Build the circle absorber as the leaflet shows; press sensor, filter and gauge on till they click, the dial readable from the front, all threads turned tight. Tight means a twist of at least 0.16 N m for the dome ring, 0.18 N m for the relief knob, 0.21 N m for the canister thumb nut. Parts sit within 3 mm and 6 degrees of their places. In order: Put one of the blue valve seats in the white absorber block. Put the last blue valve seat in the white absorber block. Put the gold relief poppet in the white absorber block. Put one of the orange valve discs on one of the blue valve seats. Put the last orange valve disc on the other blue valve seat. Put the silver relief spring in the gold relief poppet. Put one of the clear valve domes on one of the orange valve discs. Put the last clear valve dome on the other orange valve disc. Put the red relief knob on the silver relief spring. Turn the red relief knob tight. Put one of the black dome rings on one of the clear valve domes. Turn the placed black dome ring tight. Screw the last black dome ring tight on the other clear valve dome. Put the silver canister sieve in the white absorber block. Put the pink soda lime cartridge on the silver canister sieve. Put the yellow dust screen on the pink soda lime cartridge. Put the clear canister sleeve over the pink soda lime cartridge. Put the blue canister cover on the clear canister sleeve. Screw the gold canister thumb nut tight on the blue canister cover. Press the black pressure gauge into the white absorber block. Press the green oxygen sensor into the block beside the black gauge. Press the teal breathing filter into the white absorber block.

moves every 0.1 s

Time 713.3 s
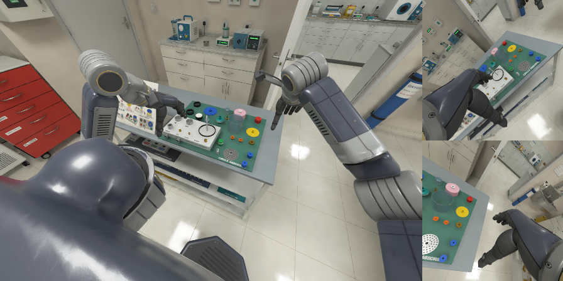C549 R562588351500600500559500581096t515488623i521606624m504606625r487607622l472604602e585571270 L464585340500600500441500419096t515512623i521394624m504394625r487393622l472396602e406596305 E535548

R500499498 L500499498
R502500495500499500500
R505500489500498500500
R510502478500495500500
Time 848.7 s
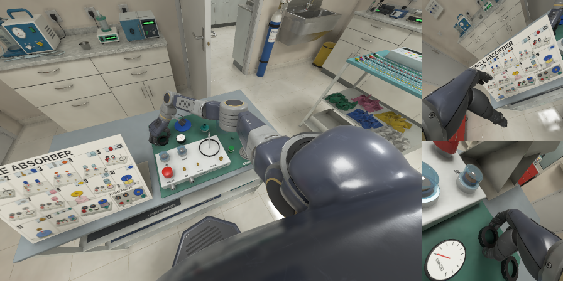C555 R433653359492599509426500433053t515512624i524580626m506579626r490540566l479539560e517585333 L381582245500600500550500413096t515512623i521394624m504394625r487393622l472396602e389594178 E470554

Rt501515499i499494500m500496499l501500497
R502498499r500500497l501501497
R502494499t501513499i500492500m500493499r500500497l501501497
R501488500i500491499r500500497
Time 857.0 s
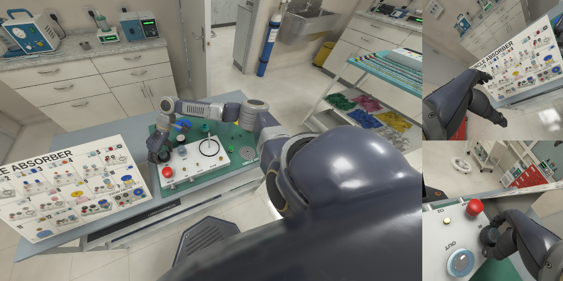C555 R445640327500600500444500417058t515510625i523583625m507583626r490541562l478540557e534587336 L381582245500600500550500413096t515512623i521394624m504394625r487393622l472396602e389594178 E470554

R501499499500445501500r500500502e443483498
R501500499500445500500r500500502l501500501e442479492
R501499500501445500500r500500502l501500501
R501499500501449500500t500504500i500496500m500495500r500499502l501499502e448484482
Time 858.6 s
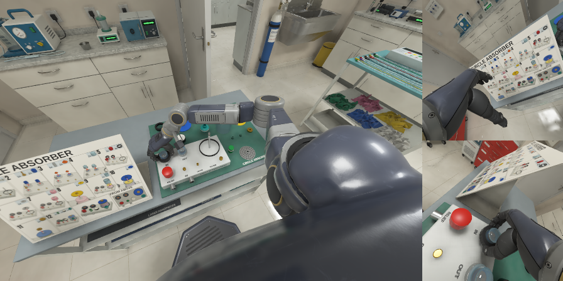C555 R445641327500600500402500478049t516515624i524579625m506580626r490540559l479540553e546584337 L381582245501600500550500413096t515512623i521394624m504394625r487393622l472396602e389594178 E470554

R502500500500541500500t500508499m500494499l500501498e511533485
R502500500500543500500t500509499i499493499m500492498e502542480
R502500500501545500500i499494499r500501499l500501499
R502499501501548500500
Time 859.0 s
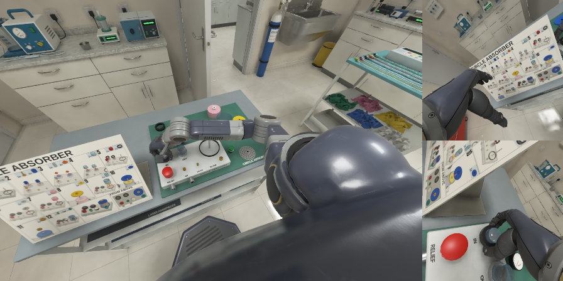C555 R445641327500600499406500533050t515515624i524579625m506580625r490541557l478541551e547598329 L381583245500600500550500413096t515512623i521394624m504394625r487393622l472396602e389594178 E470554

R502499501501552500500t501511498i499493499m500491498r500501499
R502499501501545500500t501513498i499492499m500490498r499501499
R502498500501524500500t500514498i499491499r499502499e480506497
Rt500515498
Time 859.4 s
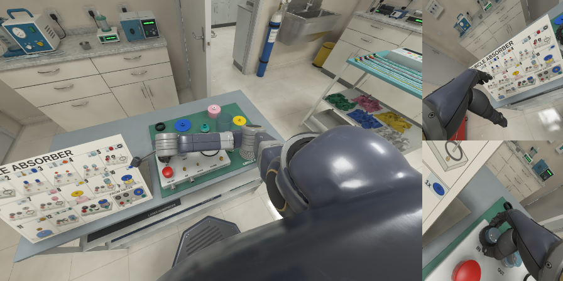C555 R445641327499600500441500581049t516515624i524579625m507579625r490543556l478541551e537606325 L381582245500600500550500413096t515512623i521394624m504394625r487393622l472396602e389594178 E470554

hold
Rt499514498i499492499
Rt499508499i499496499m500495499
R502498500t500501500i500499500m500499500
R502498500500489500500t500499500i500501500m500501500
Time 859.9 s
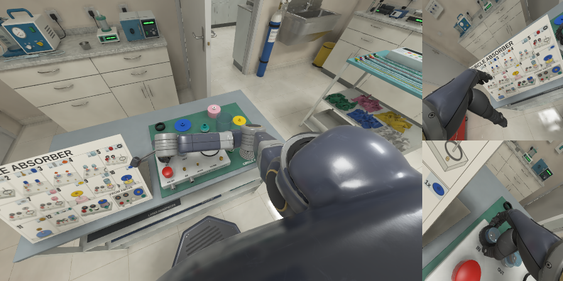C555 R445641327500600500439500579051t517514624i524580625m507580626r490543556l478541551e536605326 L381582245500600500550500413096t515512623i521394624m504394625r487393622l472396602e389594178 E470554

R502498500500467500500t500497500i500502500m500502500
R502498500500453500500t499497500i500503500m500504500e533479512
R502499499500452500500
R501500499500454500500i500502500
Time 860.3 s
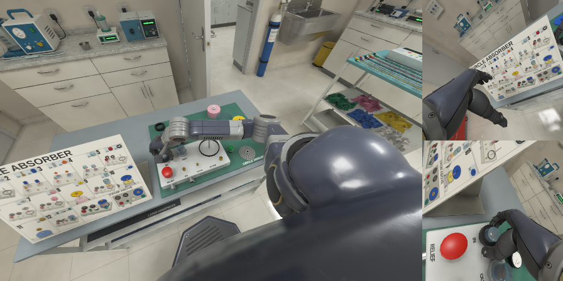C555 R445641327501600500404501527058t516511624i524583625m507584626r490543556l478541551e546598330 L381582245500600500550500413096t515512623i521394624m504394625r487393622l472396602e388594178 E470554

R500500500500455501500t500499500
R500499500499457501500r500500501
R501498500499457501500i500499500m500499500l500499502
R501498500500455501500t499500500r500498506l500499504
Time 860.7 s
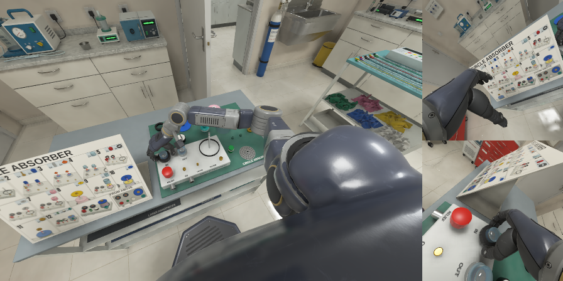C555 R445641328501600500407501462059t516510624i524584625m507584626r490543557l478541552e546591333 L381582245500600500550500413096t515512623i521394624m504394625r487393622l472396602e388594178 E470554

R500499500500454501500r500499504l500499503
R500499499500450500500e458489505
R501499499500446500500i499500500r500500502l501500502
R500499499500445501500
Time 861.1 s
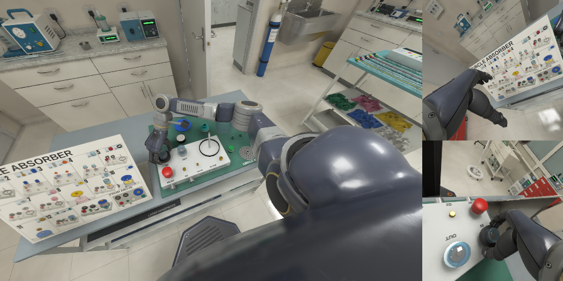C555 R445640327500600500460500408058t516510624i524583625m507583626r490542562l478540556e529588335 L381582245500600500550500413096t515512623i521394624m504394625r487393622l472396602e389594178 E470554

R501500499500445500500r500500502e441481493
R501500499500445500500m499500500r500500502l500500502
R501499500500447500500t499503500i500497500m499496500r500498504l501499503
R502500500501466500500t499505500i500495500m500495500
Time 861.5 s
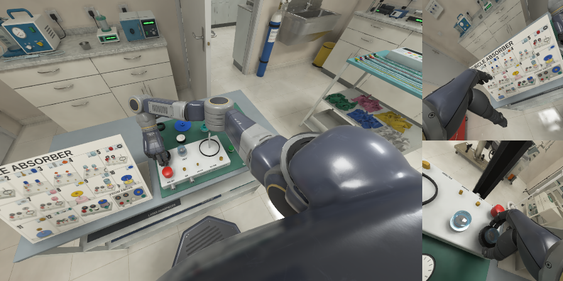C555 R444640327499600499536499407055t515511624i523582625m506581626r490541565l479539559e505580330 L381583245500600500550500413096t515512623i521394624m504394625r487393622l472396602e389594178 E470554

R502501500501490500500
R503502501501519500500t500502500i501500500m500499499e517504507
R503502501500542500500t501508500i500498500m500497499r500500498l500500499
R503501501500553500500t502515498i499494499m500494498r500500497l500500497e553516515
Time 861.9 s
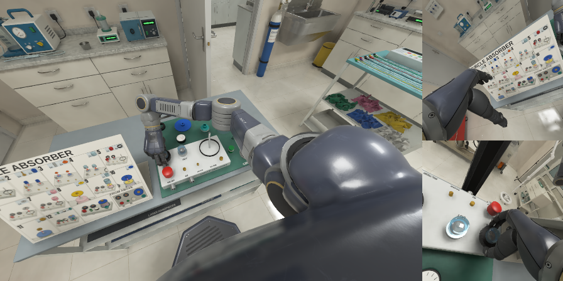C555 R445641327500600500501500400051t514513625i524580625m506580625r490540565l479539559e510582332 L381583245500600500550500413096t515512623i521394624m504394625r487393622l472396602e389594178 E470554

R502500500500556500500t503517497i499493499m500492498
R502500499500557500500t503517497i499490499m500489498r500500497l501501497e559518505
R502499499500556501500r500500497
R502499500500552501500t503517498l501501498e548511497
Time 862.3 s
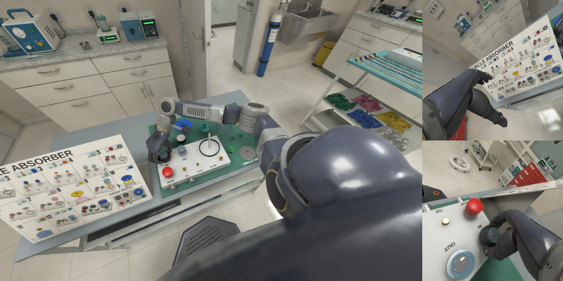C555 R445641327500600501434501425050t514515624i524579625m506579625r490540562l479540555e535589335 L381583245500600500550500413096t515512623i521394624m504394625r487393622l472396602e389594178 E470554

R502499500499548501500r500500497l500500498
R502500499499546500500e529509494
R502500498500546500500r500501497l500500498e519526485
R502499498500546501500t502516498i499491499m499490498l500501498e509543474
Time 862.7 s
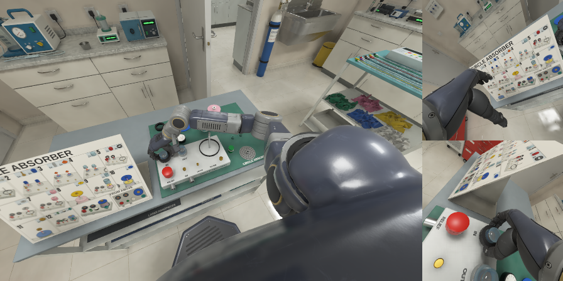C555 R445641327501600500400501494050t514515624i524579625m506579625r490540558l479540553e547595331 L381582245500600500550500413096t515512623i521394624m504394625r487393622l472396602e389594178 E470554

R502499499500548501500t502515498m499491498r500501498e499540474
R501499500500549500500t503514498i499492499r500501498l500501499
R501499500501551500500l500501499
R501499500501553501500t501513498m500492498
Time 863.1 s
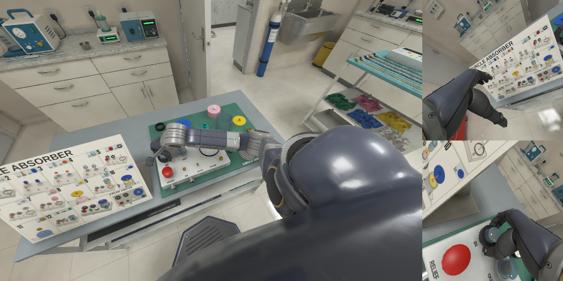C555 R445641327500600500422501563050t516515624i523580625m506579625r490541556l478542551e543609322 L381582245500600500550500413096t515512623i521394624m504394625r487393622l472396602e389594178 E470554

R501498500501540501500t500506500i500497500m500497500
R501497500t499500500i500501500m500501500r500500501l500499501
R501497500500488500500t499499500i500502500m500502500e510494506
R502498500500462500500t500498500i500503500m500503500
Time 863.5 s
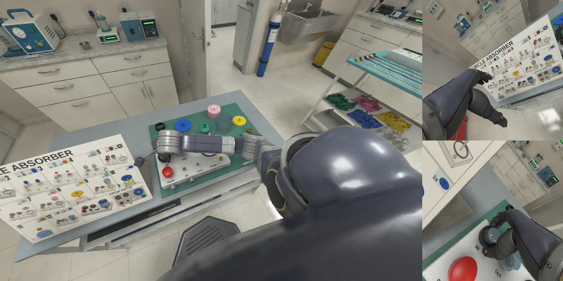C555 R445641328501600500427501569053t515513624i524581625m506581625r490541557l478541552e538612320 L381583245501600500550500413096t515512623i521394624m504394625r487393622l472396602e389594178 E470554

R502499499500450500500t500498500i500503500m500503500
R501500499500449501500i500502500e524477516
R501499500500451501500t500498500
R501499500500453501500i500499500r500500502l501500502
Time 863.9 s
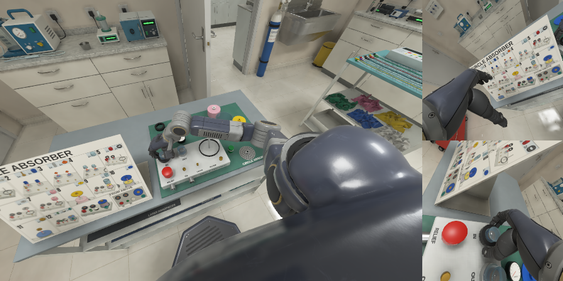C555 R445641327501600500400501510058t515511625i524584625m506583625r490541557l478541552e547603327 L381582245500600500550500413096t515512623i521394624m504394625r487393622l472396602e388594178 E470554

R501499500499453501500i500499500
R500498500499452501500l501499502
R500498500500451501500r500500502l500499502
R501499499500448501500r500499503
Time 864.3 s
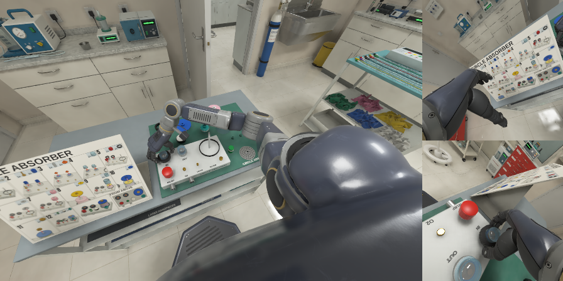C555 R445641328500600500425501434059t515510625i524583625m506583625r490541560l478540555e539596331 L381582245500600500550500413096t515512623i521394624m504394625r487393622l472396602e389594178 E470554

R501499499500446501500r500499504l500499503
R500499499500445500500m501500500r500499503e445476503
R501499499500445500500
R501499500500445500500r500500502l501500502
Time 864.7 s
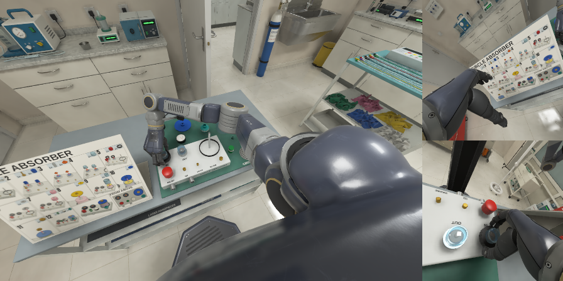C555 R445641327500600500498500400059t515510625i524583625m506584625r490540564l478539557e517587333 L381582245500600500550500413096t515512623i521394624m504394625r487393622l472396602e389594178 E470554

R501500500501446500500t500502500i500498500m500498500r500500502l501500502e445476486
R502500500501463500500t500505500i500495500m500495500
R502501500500487500500i500495500m500495500l500500501
R503502500500516500500t500501500i500499500m500499500
